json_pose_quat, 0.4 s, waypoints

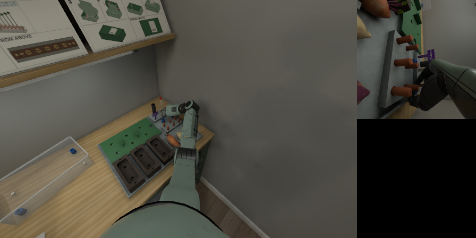R 847 -180 36, 63 -16 -76, 30 95 5, 18, tips 19 30 149, 20 83 150, 8 52 89, -14 48 80. Base. Camera 108 -22 748, 68 -19 -71, -27 -96 0
{"arm": {"position": [0.847, -0.180, 0.036], "rotation": [0.343, 0.148, 0.927, -0.030], "gripper": 0.018, "thumb": [0.019, 0.030, 0.149], "index": [0.020, 0.083, 0.150], "middle": [0.008, 0.052, 0.089], "ring": [-0.014, 0.048, 0.080]}, "base": [0.000, 0.000, 0.000]}

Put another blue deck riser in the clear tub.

{"arm": {"position": [0.846, -0.180, 0.035], "gripper": 0.012, "thumb": [0.019, 0.035, 0.149], "index": [0.020, 0.077, 0.150], "ring": [-0.014, 0.049, 0.079]}}
